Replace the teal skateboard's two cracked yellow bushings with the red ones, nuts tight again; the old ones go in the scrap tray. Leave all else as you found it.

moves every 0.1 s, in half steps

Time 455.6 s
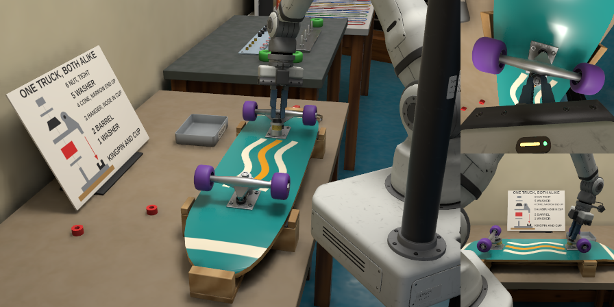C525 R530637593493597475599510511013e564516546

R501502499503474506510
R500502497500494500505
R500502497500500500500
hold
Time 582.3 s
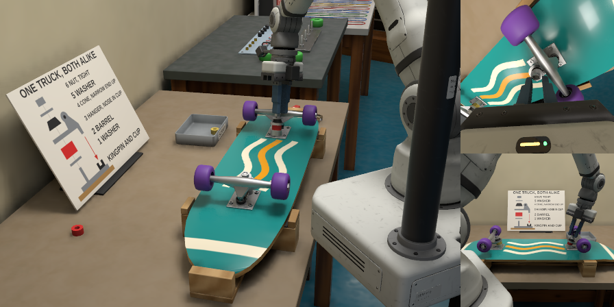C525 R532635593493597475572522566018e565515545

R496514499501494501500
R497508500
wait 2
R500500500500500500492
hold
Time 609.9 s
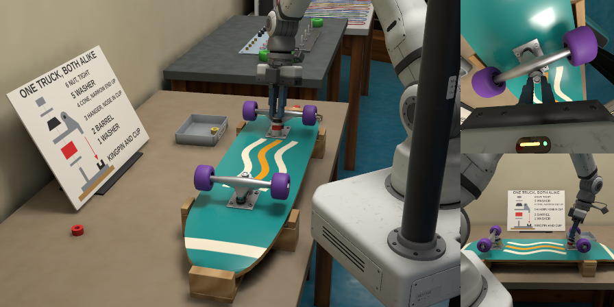C525 R529637593493597475583492444013e564516546

R496502504492616472500
R499502504492606474500
R500502503495566483500
R500500500499526493500
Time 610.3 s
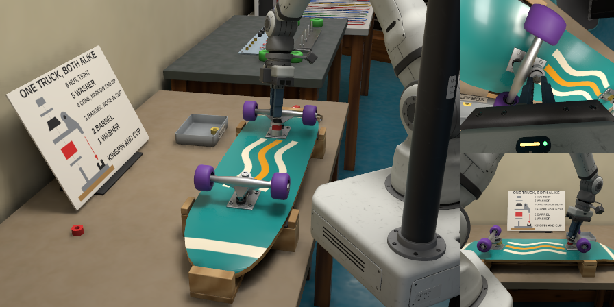C525 R529637594494597475526477406013e563517546

R500500500
hold
R500500500500500500510
R500500500501500501505
hold
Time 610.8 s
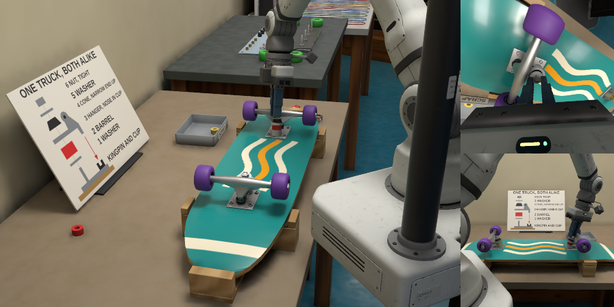C525 R529637594493597475525477406013e563516546

hold
hold
R500494500500480506500
R500486500504450513500
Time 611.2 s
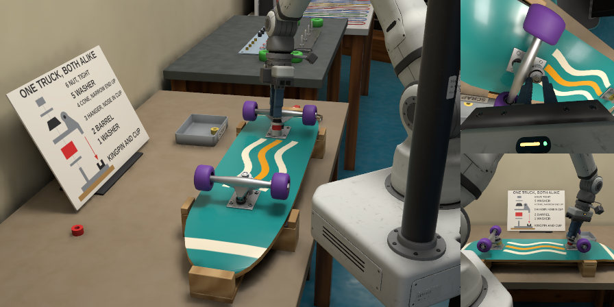C525 R529636594493597475529478407018e563516546

R501484499505422520500
R503490494508408523500
R504496496507402524500
R504500496507402524500
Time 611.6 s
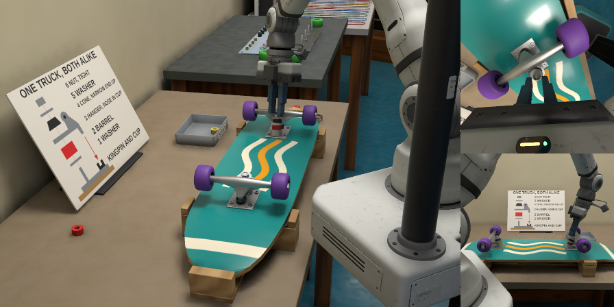C525 R529634593493597475579490440018e564515545

R506500497507402524500
R507500499508400526500
R507498499508400526500
R506500500508400526500
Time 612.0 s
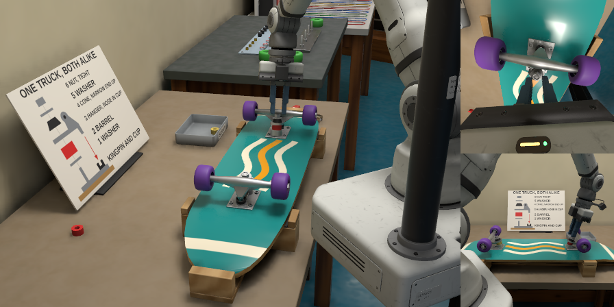C525 R531634593493597475600509505018e565515545

R507502502508402526500
R506502503508402526500
R504506501507426518500
R499514499503462509492
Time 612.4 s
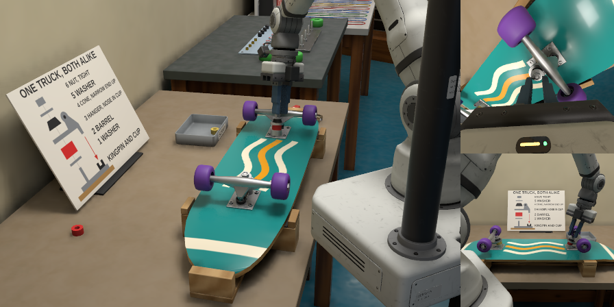C525 R532635593492597475574522563018e565515545

R497514497
R497508500
hold
R500500500501500499495
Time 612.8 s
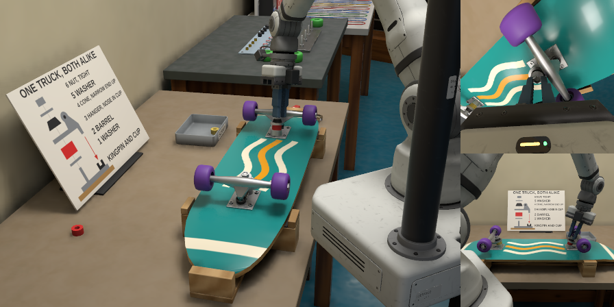C525 R531637593493596475571523566013e564516546

R499500499499528493500
R496500499495572483500
R496500499492604474500
R494500500492614472500
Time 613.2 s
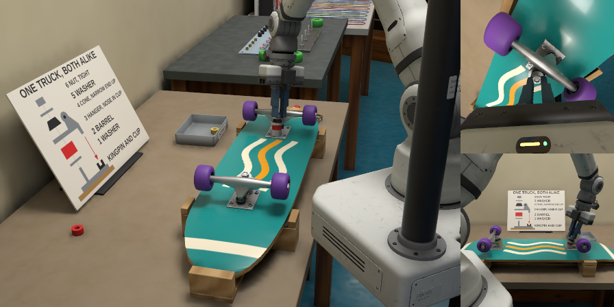C525 R531637593493597475590517540013e564516546

R494500500492616472500
R494500503492616472500
R494500503490616470500
R496500504492616472500
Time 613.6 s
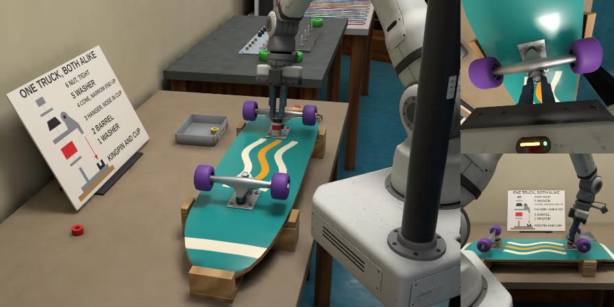C525 R530637593493597475593497462013e563516546

R496500504492616472500
R497500506492616472500
R499500504493588479500
R500500503496544490510
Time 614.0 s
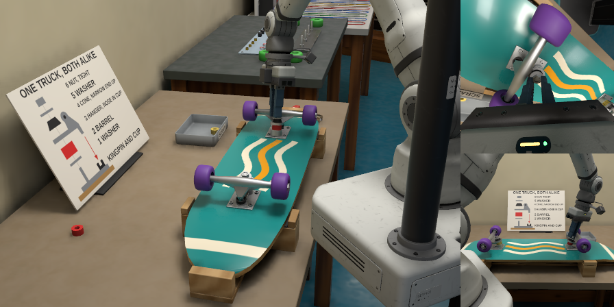C525 R529637593493597475530478407013e563517546

R500500500499512499505
hold
R500496503503480506500
R501486501504448513500
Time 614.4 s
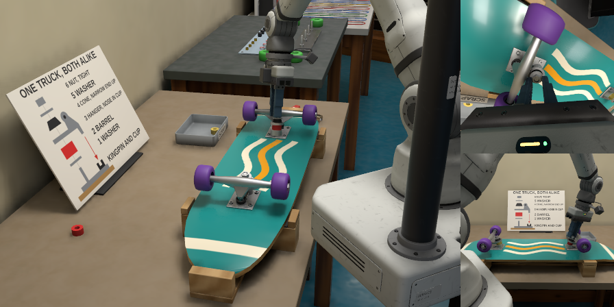C525 R529637593493597475525477406018e563516546

R501484499508422520500
R503490494508408523500
R503498494507402524500
R504498496507400524500
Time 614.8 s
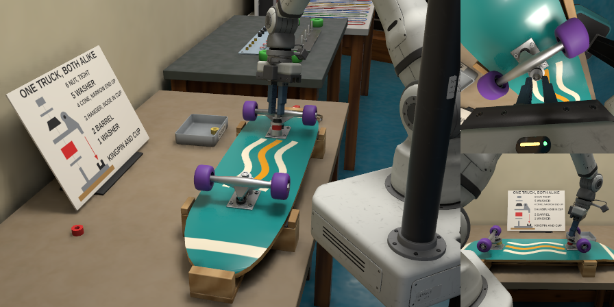C525 R529635593493597475579490440018e564515545

R506498497508400526500
R507498499508400526500
R507500499508402526500
R507502502507402524500
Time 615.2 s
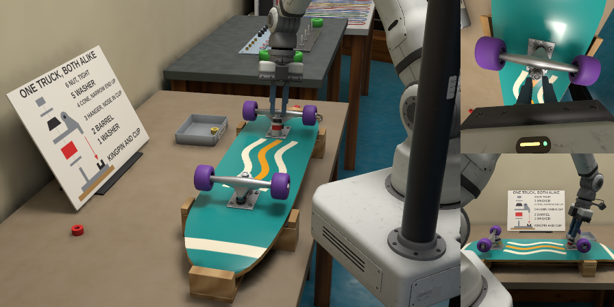C525 R530634593493597475600509505018e565515545

R507502502507400524500
R506502503508400526500
R503506500507426518500
R499512499503462509492
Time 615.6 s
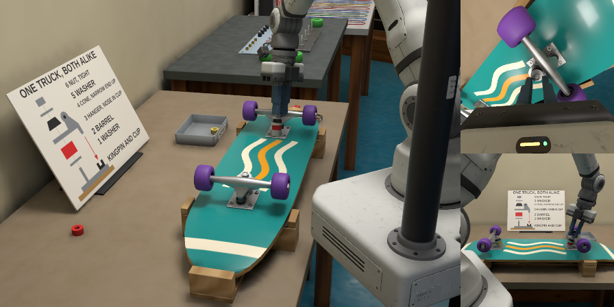C525 R532635593493597475574522563018e565515545

R497514497
R497508500
hold
R500500500501502501496
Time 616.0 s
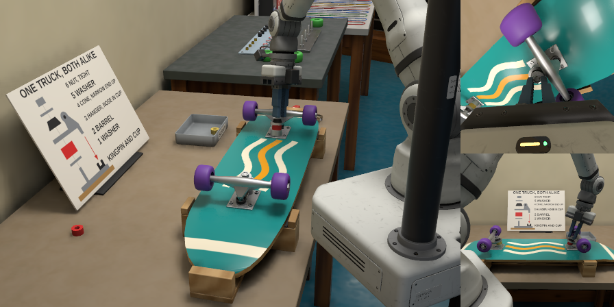C525 R531637593493597475571522567013e564516546

R499500499499530493496
R496500499495572483504
R496500499492604474500
R494500500492614472500
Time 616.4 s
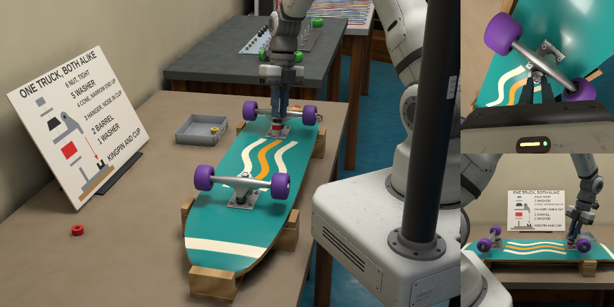C525 R531637593493597475594515531013e564516546

R494500500490616470500
R494500500490616473500
R494502503490616473500
R496502504492616472500
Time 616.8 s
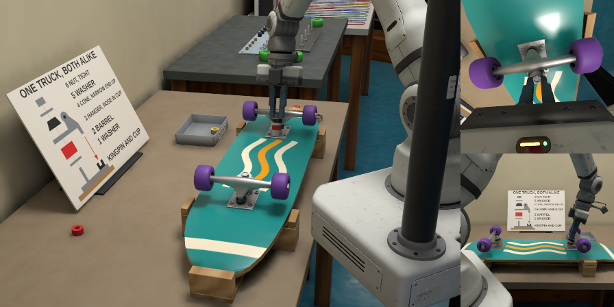C525 R529637593493597475588494453013e564516546

R496502504490616470500
R497502506492616472500
R499502504493588479500
R500502503496544490510
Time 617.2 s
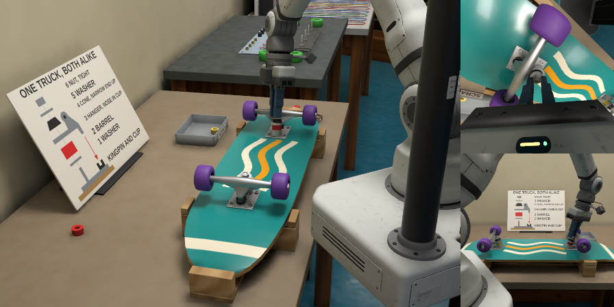C525 R529637593493597475530478407013e563517546

R500500500499512499505
hold
hold
hold
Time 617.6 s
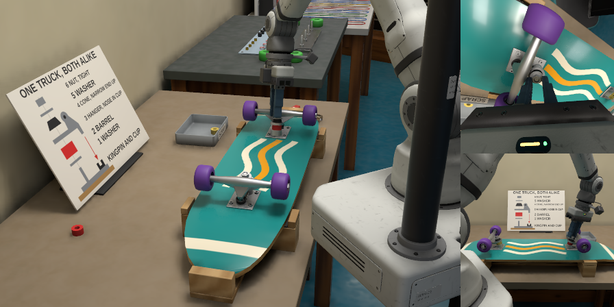C525 R529637594493596475525477406018e563517546

R500494500503480506500
R500486500504448513500
R501484499507422518500
R503490497508408523500
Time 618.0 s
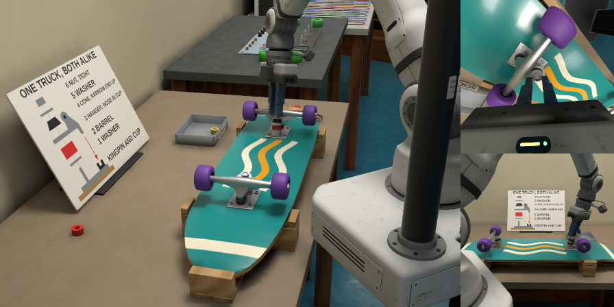C525 R529635594493597475553482417018e564516546

R504498496508402526500
R506500494508400526500
R506500497507402524500
R506498497507402524500
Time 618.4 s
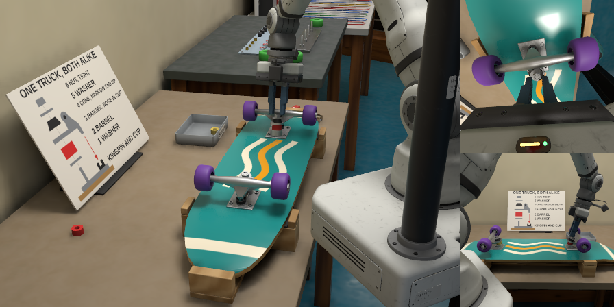C525 R530635593493597475593497462018e564515545

R507500499508400526500
R507500502508400526500
R507500502510402524500
R506502503508402523500
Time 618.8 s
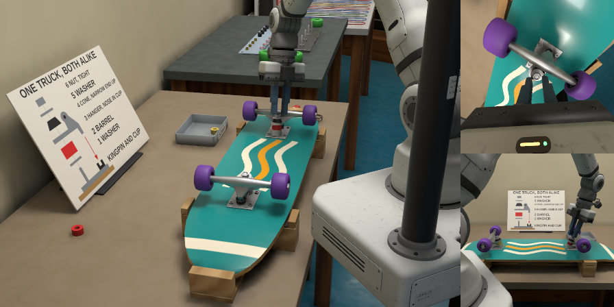C525 R531635593493597475591517538018e565515545

R503506500507424518500
R499514499501462510500
R497514497500490503500
R497508500
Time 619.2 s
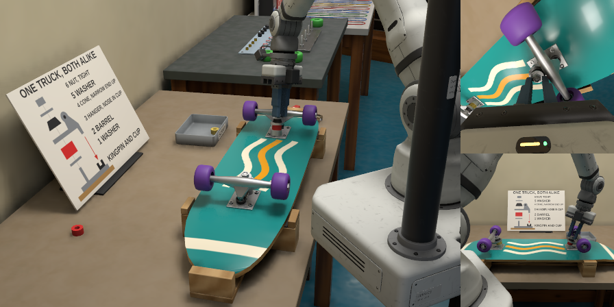C525 R531637593493596475571523567018e564516546

hold
hold
R500500500500500500492
hold
hold
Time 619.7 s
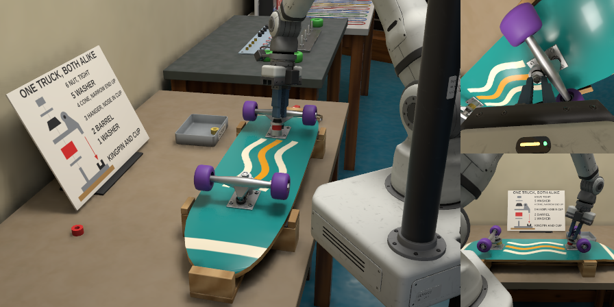C525 R531637593493597475571522567014e564516546

hold
R500500500500510497496
R499500499496550487496
R496498499493590479504
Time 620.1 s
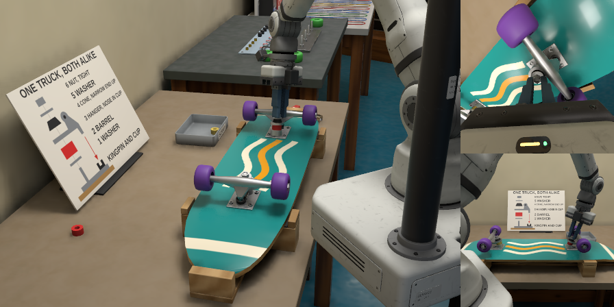C525 R531637593493597475580520557013e564516546

R496500499492612472500
R494500500492616472500
R494500500492616472500
R494500503490616473500
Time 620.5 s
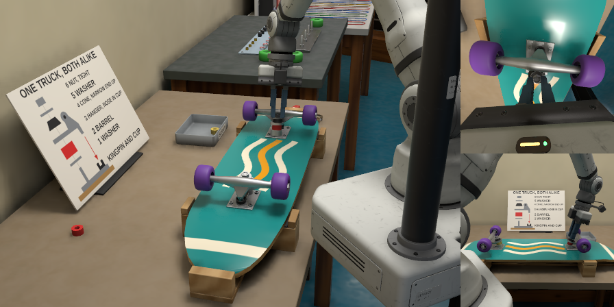C525 R530637592493597475600505491013e564516546

R494500503490616473500
R496500504492616472500
R497500506492616472500
R499500504492606474500
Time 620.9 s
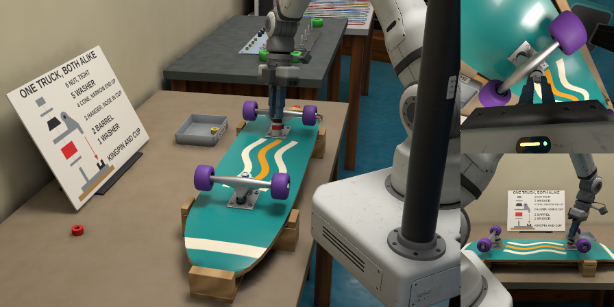C525 R529637593493597475561484423013e563516546

R500500503495566483500
R501500501499526493510
R500500500500504500505
hold
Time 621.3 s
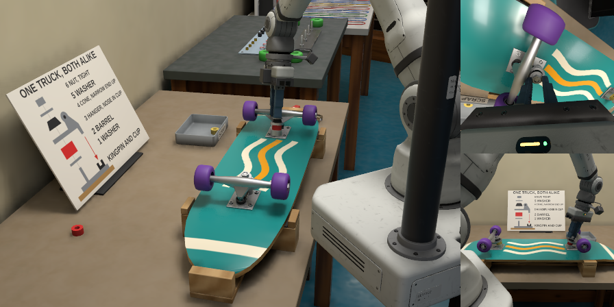C525 R529637593493597475525478406018e563516546

R500500500500500500500
R500498500501492501500
R500490500503464509500
R500484500505436517500
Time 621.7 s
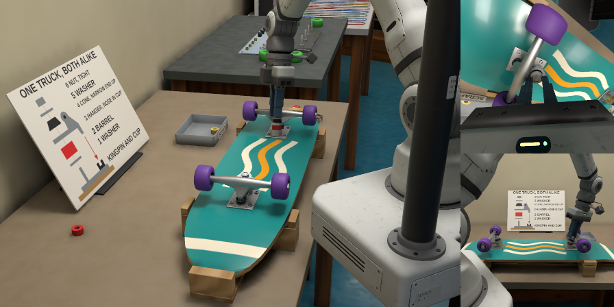C525 R529636594493597475534479408018e563516546

R503486497507414521500
R504494496507404524500
R504498496507402524500
R504500496508402526500
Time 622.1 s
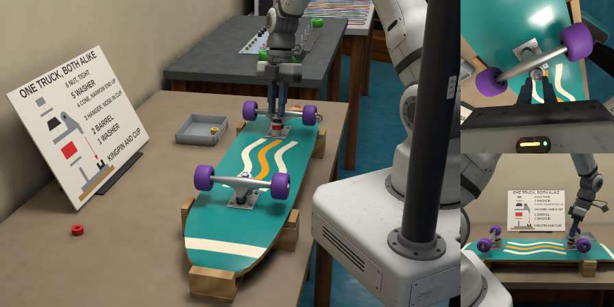C525 R529635593493597475584492447018e564515545

R506500497508402526500
R507500499508400526500
R508500500508400523500
R506500500508400523500
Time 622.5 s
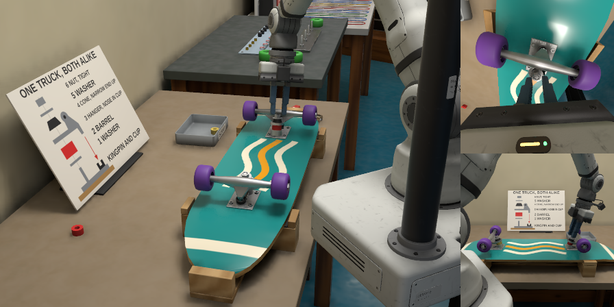C525 R531635593493597475599511513018e565515545

R506500500508402526500
R504504501507410524500
R501512501505444514500
R499518499501478504500
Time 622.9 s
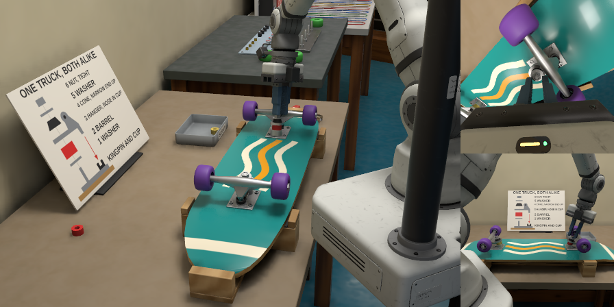C525 R532636593492597475572522565018e565515545

R497516497500496500500
hold
hold
R499502501500500500482
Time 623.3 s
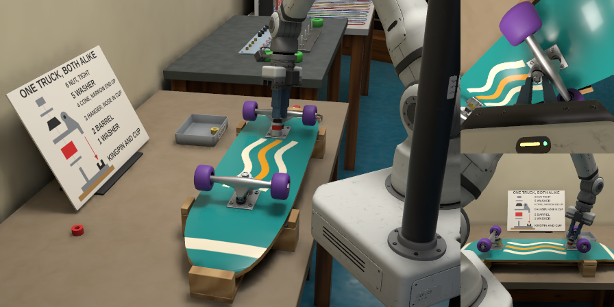C525 R531637593493597475571522567018e564516546

hold
hold
R500502500500502500500
hold
hold
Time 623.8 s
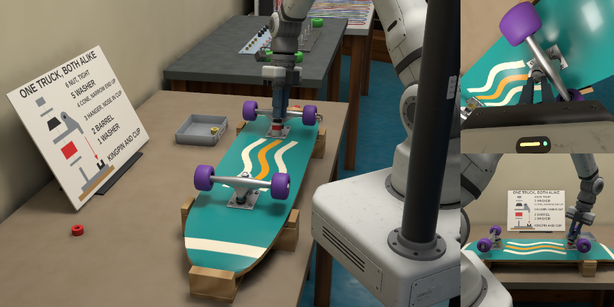C525 R531637593493597475571523567013e564516546

R500502500500510497500
R497502500497546489500
R496502499493586479500
R496502499492606474500
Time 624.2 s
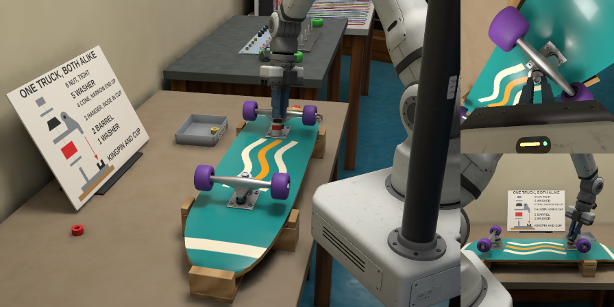C525 R531637592493597475584519551013e564516546

R494502500492610472500
R494502500492610472500
R496502501492612472500
R494502503490612473500
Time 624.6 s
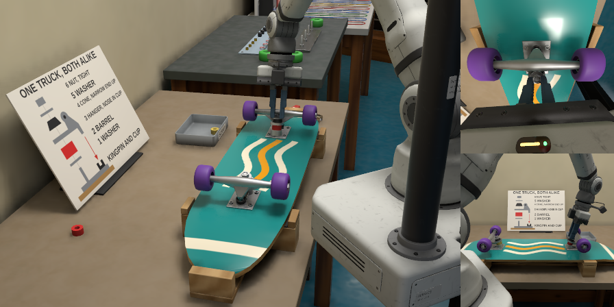C525 R530637592493597475595499470013e564516546

R497502503492602474500
R499502501496564484500
R501502501500526494510
R501502501500506500505
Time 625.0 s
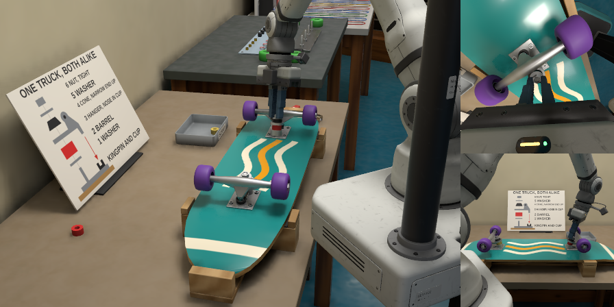C525 R529637593493597475570487430013e563516546

R503502500500500500500
R501502499
hold
hold
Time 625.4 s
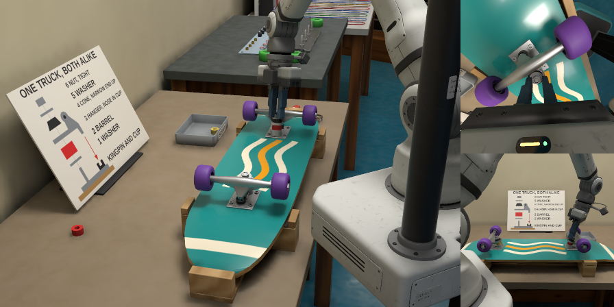C525 R529637593493597475570487430018e563516546

R500500500501494501500
R500490500503466509500
R501482499505434517500
R504482499508410523500
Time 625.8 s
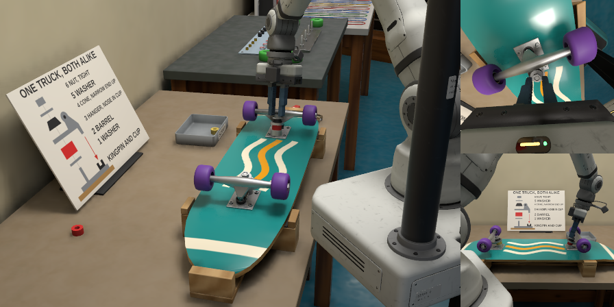C525 R529635593493597475588495454018e564515545

R507492499508402526500
R507500499508398526500
R506504500507406524500
R501512501505440514500
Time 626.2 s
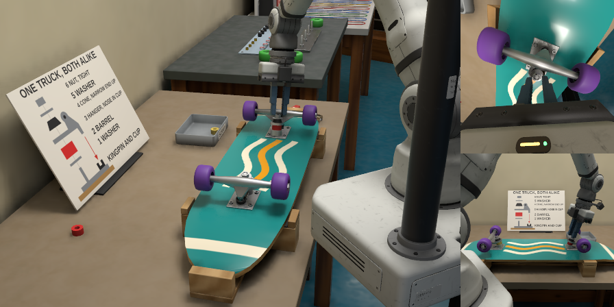C525 R531635593492597475598512518018e565515545

R499520501501476504500
R497516503500496500500
R499506501500500500482
hold
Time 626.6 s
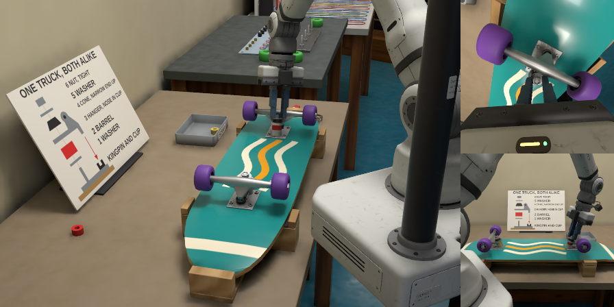C525 R530637593493597475596513523017e564516546

hold
hold
R500502500499510499500
R499502499496542490500
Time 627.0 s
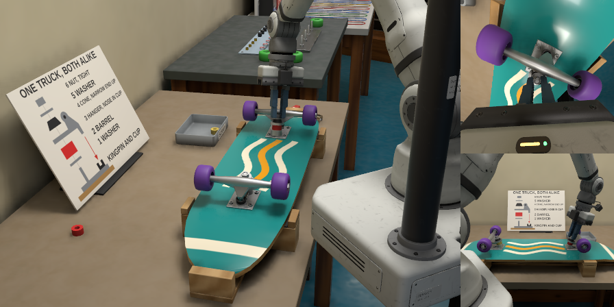C525 R530637593493597475598512519013e564516546

R497502500495576480500
R497502500493594476500
R497502500493598476500
R499502501493600476500
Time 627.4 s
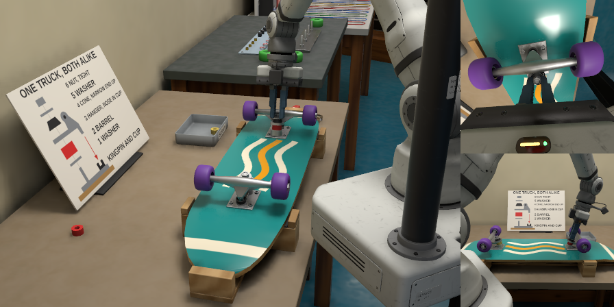C525 R530637593493597475590495457013e564516546

R499502501493592479500
R500502500496558487500
R500502500497524494510
R500502500499504499505
